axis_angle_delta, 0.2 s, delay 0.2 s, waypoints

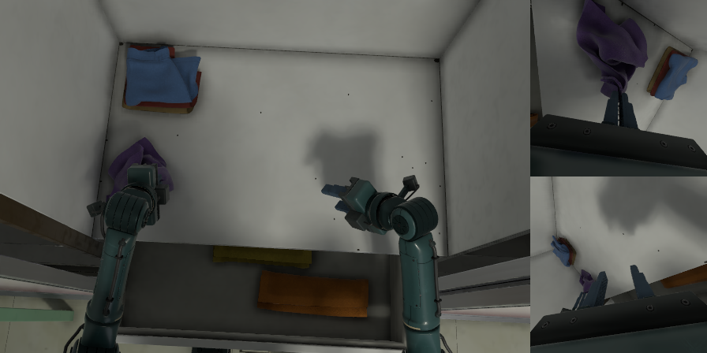R 482 -128 904, 33 53 -78, -47 -62 -62, 42. L 505 243 883, 50 -2 -86, 86 4 50, 4. Base. Camera 237 15 1916, 27 0 -96, 5 -100 1

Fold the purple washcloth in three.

right position: 1.1 0.7 0.6; rotation: 0.69 0.63 -0.36 13.1
left position: 1.2 -1.5 4.1; rotation: -0.16 -0.95 -0.28 6.6; gripper: 0.2
base: 0.0 0.0 0.0
